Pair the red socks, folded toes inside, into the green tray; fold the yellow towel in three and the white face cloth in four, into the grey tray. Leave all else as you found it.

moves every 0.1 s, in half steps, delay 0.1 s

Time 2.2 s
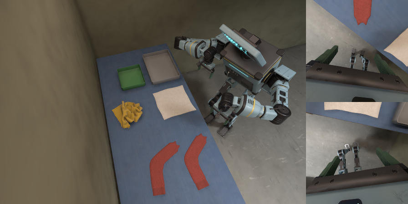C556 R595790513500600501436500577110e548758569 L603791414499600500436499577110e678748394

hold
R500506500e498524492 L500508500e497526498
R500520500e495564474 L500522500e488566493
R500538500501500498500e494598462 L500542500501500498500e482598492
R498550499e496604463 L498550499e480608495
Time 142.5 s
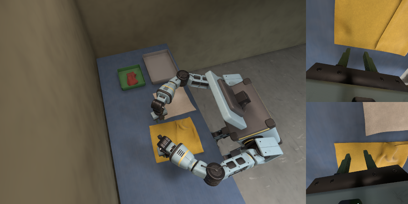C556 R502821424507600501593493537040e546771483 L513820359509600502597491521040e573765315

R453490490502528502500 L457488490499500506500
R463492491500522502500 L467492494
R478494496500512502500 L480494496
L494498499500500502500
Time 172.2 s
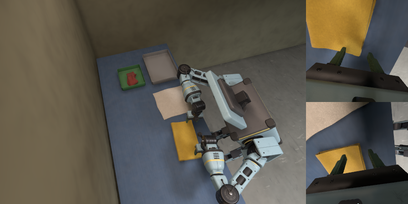C556 R566834427490600499599510513065e551772502 L573832365490600499599510512066e588774289

R500534500 L500536498
R498526500500502500487 L500526500500500500487
R492516499 L494516499
R488508500500500500482 L488510498500500500479
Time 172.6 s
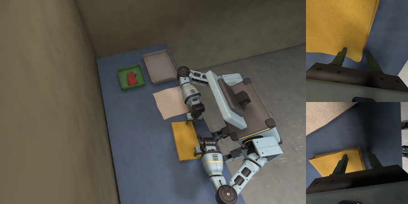C556 R565840427489599499599511512052e550778502 L573839364489599499599511512053e588779288

R486506499 L486508498
R486508499500500498490 L488510498501500496490
R484508499500500498490 L484510497500500498490
R484508499500500498490 L486512498500500498490
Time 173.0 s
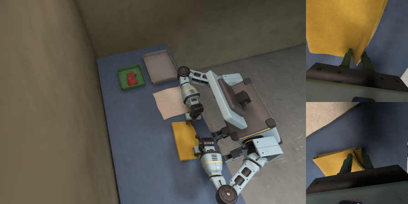C556 R562840427489599498599511512029e550778502 L570839364488599499599512512029e588779288

R482510499500500498490 L482514497500500498490
R484512499500500498490 L484514497501500496490
R480512498500500498490 L480514496499500496490
R480512498500500498493 L482516497498500498493
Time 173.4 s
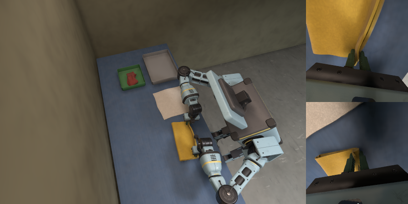C556 R560840426489599498599512512014e551778503 L567838364489599499599511512015e588779289

R486512499502500498493 L486514498500500498493
R492510501502502498494 L492514497500500498494
R494510501500502498494 L494514497500500498494
R494512501500500500494 L494514497500500498494
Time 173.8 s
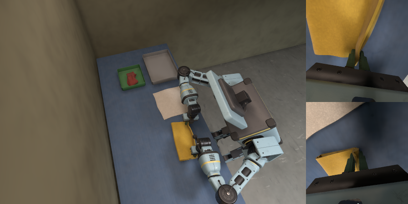C556 R558840426489599499599511512012e550778503 L566838364489599499599511512012e588779289

hold
hold
hold
R482480499500500498500 L487484496
R468446496 L477452494500498498500
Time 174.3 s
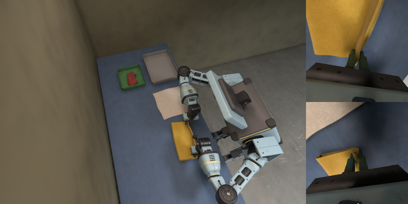C556 R558839426489599499599511513012e551777503 L566838364489599499599511512012e588778289

R462420495500498498495 L469426494500496498495
R462406495500498498495 L469412494500498500495
R458402495500498498495e507448497 L465408494500498500495e499450508
R455404492e506448491 L459408493e498448510
